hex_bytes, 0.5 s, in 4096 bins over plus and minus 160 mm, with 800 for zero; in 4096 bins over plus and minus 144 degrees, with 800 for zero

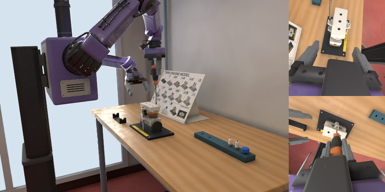R 50 116 1193, -1 100 0, 83 1 -56, 29. L -34 230 1287, 30 71 -64, -91 0 -43, 94. Base. Camera 416, -1 19 98, 100 4 0

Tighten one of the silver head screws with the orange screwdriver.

8048038007FF7FB470FC1800800800800800800015800800800
